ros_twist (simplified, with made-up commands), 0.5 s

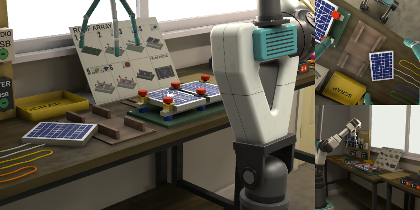R 512 64 252, 0 0 -100, 0 100 0, 175, tips 0 -96 200, 83 48 200, -83 48 200. Base. Camera -681 981 525, 71 -65 -29, -68 -74 0

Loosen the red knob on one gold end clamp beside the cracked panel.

twist: {linear: {x: -0.006, y: -0.020, z: -0.016}, angular: {x: 0.00, y: 0.00, z: -0.03}}
gripper: {position: 0.162}
thumb: {thumb_x: 0.000, thumb_y: 0.022, thumb_z: 0.000}
index: {index_x: -0.019, index_y: -0.010, index_z: 0.000}
middle: {middle_x: 0.019, middle_y: -0.010, middle_z: 0.000}
cmd_vel: {linear: {x: 0.001, y: 0.001}, angular: {z: 0.000}}
